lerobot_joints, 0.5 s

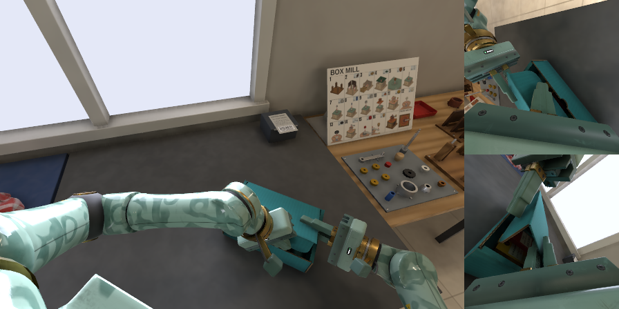R joints 16 19 -27 87 117 -64 -134, 445 -20 110, 20 96 -18, 42 8 91, 8. L joints 36 31 -64 120 59 -82 -56, 374 12 108, 27 -50 -82, -39 72 -57, 0. Torso joints 371. Base. Head 25 46. Camera 128 34 629, 63 29 -72, 42 -91 0
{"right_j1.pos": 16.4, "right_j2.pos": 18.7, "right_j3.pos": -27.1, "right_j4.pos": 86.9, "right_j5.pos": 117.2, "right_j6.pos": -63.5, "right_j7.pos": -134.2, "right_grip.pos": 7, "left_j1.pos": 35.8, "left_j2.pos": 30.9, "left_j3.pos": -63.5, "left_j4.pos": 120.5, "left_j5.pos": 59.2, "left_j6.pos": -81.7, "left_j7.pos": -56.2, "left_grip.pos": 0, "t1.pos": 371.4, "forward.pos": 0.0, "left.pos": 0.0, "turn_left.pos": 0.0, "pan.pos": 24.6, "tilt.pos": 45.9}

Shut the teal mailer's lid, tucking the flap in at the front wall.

{"right_j1.pos": 14.4, "right_j2.pos": 17.0, "right_j3.pos": -25.3, "right_j4.pos": 85.3, "right_j5.pos": 117.6, "right_j6.pos": -64.5, "right_j7.pos": -143.0, "right_grip.pos": 5, "left_j1.pos": 37.7, "left_j2.pos": 35.2, "left_j3.pos": -61.9, "left_j4.pos": 127.1, "left_j5.pos": 63.6, "left_j6.pos": -85.3, "left_j7.pos": -52.6, "left_grip.pos": 0, "t1.pos": 371.3, "forward.pos": 0.1, "left.pos": 0.0, "turn_left.pos": 0.0, "pan.pos": 24.6, "tilt.pos": 45.9}
